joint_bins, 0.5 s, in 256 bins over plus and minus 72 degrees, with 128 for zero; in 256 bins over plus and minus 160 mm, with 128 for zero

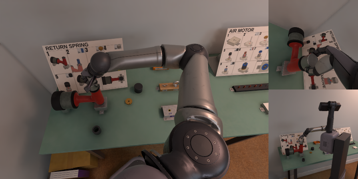R joints 87 57 89 116 61 61 -131, 504 -105 223, -2 0 -100, 95 30 -2, 39, tips 11 16 104, 21 66 105, 5 67 105, -8 36 47. Torso joints 836. Base. Head -37 57. Camera 106 -45 716, 44 -33 -84, -60 -80 0

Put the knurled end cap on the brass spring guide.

126 96 130 110 126 192 218 75 128 124 130 128 129 129 128 129 128 128 128 128 129 128 128 128 128 128
